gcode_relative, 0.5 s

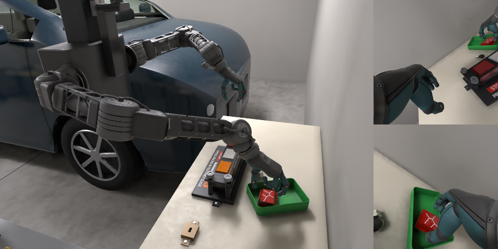R 723 -133 917, 1 0 -100, 100 -6 1, 63, tips 15 8 124, 24 85 125, 6 86 125, -10 41 64. L 513 251 1063, 0 0 -100, -100 0 0, 40, tips 15 -19 124, 23 -74 126, 6 -75 125, -10 -40 66. Base. Camera 770 -866 1517, -36 82 -45, 93 37 -6

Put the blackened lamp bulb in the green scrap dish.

T1 G91 G1 X-62.3 Y79.9 Z44.0 A0.6 B0.2 C-37.3 S61.3
T1 M100 (ring) 0.0 -0.5 1.0
T2 G91 G1 X0.0 Y0.0 Z0.0 A0.0 B0.0 C0.0 S40.6
